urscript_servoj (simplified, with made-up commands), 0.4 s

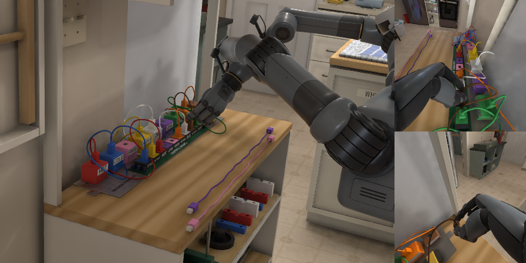R joints 112 92 -104 94 -88 52 -87, 648 -294 149, 37 51 -77, 63 -75 -19, 3, tips 16 33 123, 25 59 125, 6 45 64, -14 43 56. L joints 118 10 -111 50 -81 99 2, 625 -36 61, 64 11 -76, 38 -90 20, 0, tips 17 -37 124, 24 -52 123, 6 -44 70, -13 -41 62. Torso joints 454. Base. Camera -200 1351 607, 47 -81 -34, -85 -53 8
right: servoj([1.9513, 1.6108, -1.8199, 1.6413, -1.5275, 0.9063, -1.5242])
right: rq_move(247)
right: set_thumb([0.016, 0.033, 0.123])
right: set_index([0.025, 0.059, 0.125])
right: set_middle([0.006, 0.045, 0.064])
right: set_ring([-0.014, 0.043, 0.056])
left: servoj([2.0669, 0.1744, -1.9377, 0.8657, -1.4106, 1.7210, 0.0400])
left: rq_move(255)
left: set_thumb([0.017, -0.037, 0.124])
left: set_index([0.024, -0.052, 0.123])
left: set_middle([0.006, -0.044, 0.070])
left: set_ring([-0.013, -0.041, 0.062])
set_torso([0.454])
set_base([0.000, 0.000, 0.0000])

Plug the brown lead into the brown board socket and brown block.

right: rq_move(255)
right: set_thumb([0.018, 0.040, 0.122])
right: set_index([0.024, 0.052, 0.122])
right: set_ring([-0.013, 0.042, 0.057])
left: servoj([2.0675, 0.1740, -1.9352, 0.8669, -1.4063, 1.7238, 0.0362])
left: set_thumb([0.017, -0.038, 0.124])
left: set_index([0.024, -0.055, 0.125])
left: set_middle([0.006, -0.044, 0.072])
left: set_ring([-0.013, -0.041, 0.065])
set_base([0.000, 0.000, -0.0006])
